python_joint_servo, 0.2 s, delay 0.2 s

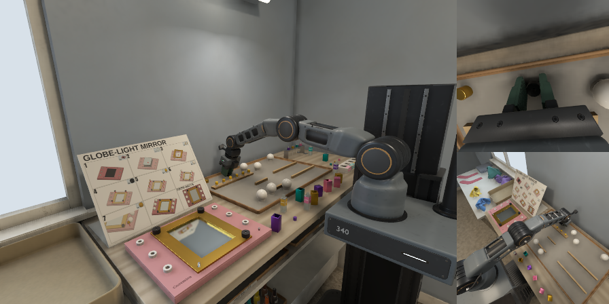R joints 93 73 40 2 45 -4, 25 -703 24, 0 -38 -93, -100 0 0, 25. Torso joints 499. Base. Camera 847 175 450, -67 -70 -25, -72 70 -3
arm.servo_j([1.625, 1.281, 0.697, 0.030, 0.778, -0.069])
arm.gripper.move(0.025)
torso.move(0.499)
base.move(0.000, 0.000, 0.000)

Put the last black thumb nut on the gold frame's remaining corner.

arm.servo_j([1.623, 1.273, 0.699, 0.037, 0.786, -0.071])
arm.gripper.move(0.017)
base.move(0.000, 0.000, 0.001)
